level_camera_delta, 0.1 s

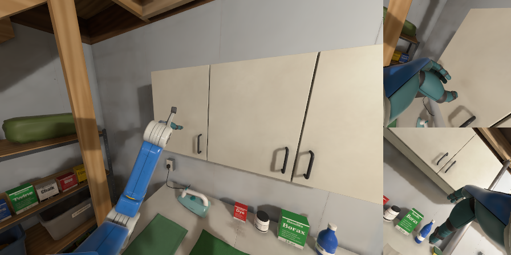R 405 501 180, 35 62 70, 28 -79 55, 96, tips 15 -12 123, 21 106 124, 4 106 125. L -72 145 602, 58 23 78, 80 3 -60, 35, tips 15 -22 124, 21 -72 125, 4 -72 125. Base. Head 29 14. Camera 1715, 0 24 97, 100 0 0

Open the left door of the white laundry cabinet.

R500500500t500500500i500500500m500500500 L537546482495493501501t500501500i500500500m500500500 B500500500 E500500
